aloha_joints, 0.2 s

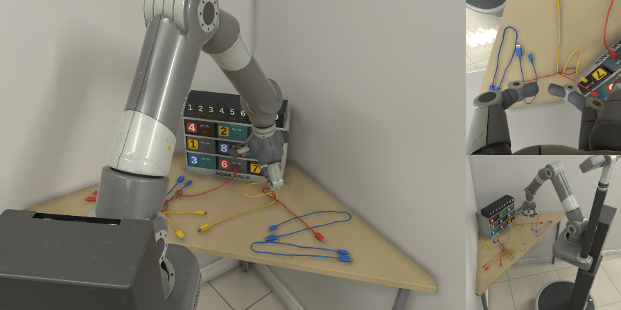R joints 15 33 -8 109 -7 35 -57, 562 -221 161, 9 -10 -99, 91 41 4, 15, tips 0 -20 158, 30 125 157, 0 18 160, -30 123 158. Torso joints 813. Base. Camera -419 -239 955, 80 10 -59, 12 -99 -1
[0.263, 0.580, -0.147, 1.910, -0.125, 0.619, -0.991, 0.10, 0.000, -0.020, 0.158, 0.030, 0.125, 0.157, 0.000, 0.018, 0.160, -0.030, 0.123, 0.158, 0.813, 0.000, 0.000, 0.000]

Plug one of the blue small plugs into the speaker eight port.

[0.154, 0.601, -0.280, 1.904, -0.067, 0.673, -0.724, 0.10, 0.000, -0.020, 0.158, 0.030, 0.125, 0.157, 0.000, 0.018, 0.160, -0.030, 0.125, 0.157, 0.813, 0.000, 0.000, 0.001]
